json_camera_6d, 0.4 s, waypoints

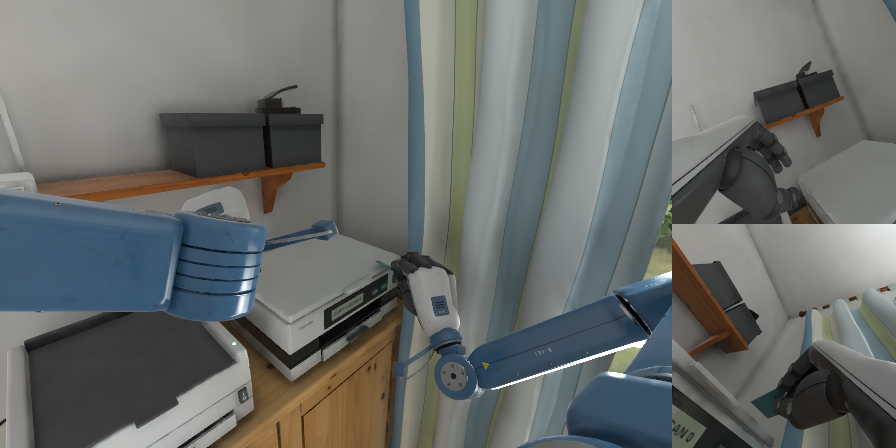R 162 118 786, -24 -25 94, -1 -97 -26, 0, tips 22 59 176, 29 77 178, 5 75 178, -17 71 173, -39 74 155. L -158 48 535, -5 49 87, 47 78 -41, 36, tips 21 -38 177, 30 -95 178, 6 -95 178, -18 -96 173, -39 -99 155. Camera 587, 0 -94 -33
{"right": {"position": [0.162, 0.118, 0.786], "rotation": [-0.971, 0.075, -0.225, -0.014, -0.966, -0.259], "gripper": 0.000, "thumb": [0.022, 0.059, 0.176], "index": [0.029, 0.077, 0.178], "middle": [0.005, 0.075, 0.178], "ring": [-0.017, 0.071, 0.173], "little": [-0.039, 0.074, 0.155]}, "left": {"position": [-0.158, 0.048, 0.535], "rotation": [0.882, -0.385, 0.272, 0.468, 0.782, -0.411], "gripper": 0.036, "thumb": [0.021, -0.038, 0.177], "index": [0.030, -0.095, 0.178], "middle": [0.006, -0.095, 0.178], "ring": [-0.018, -0.096, 0.173], "little": [-0.039, -0.099, 0.155]}}

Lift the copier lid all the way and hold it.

{"right": {"position": [0.209, 0.109, 0.737], "rotation": [-0.935, 0.112, -0.338, -0.040, -0.976, -0.214], "gripper": 0.000, "thumb": [0.023, 0.074, 0.171], "index": [0.029, 0.068, 0.175], "middle": [0.006, 0.069, 0.175], "ring": [-0.017, 0.072, 0.173], "little": [-0.039, 0.074, 0.155]}, "left": {"position": [-0.083, 0.075, 0.591], "rotation": [0.912, -0.400, 0.088, 0.409, 0.880, -0.241], "gripper": 0.036, "thumb": [0.021, -0.038, 0.177], "index": [0.030, -0.095, 0.178], "middle": [0.006, -0.095, 0.178], "ring": [-0.018, -0.096, 0.173], "little": [-0.039, -0.099, 0.155]}}
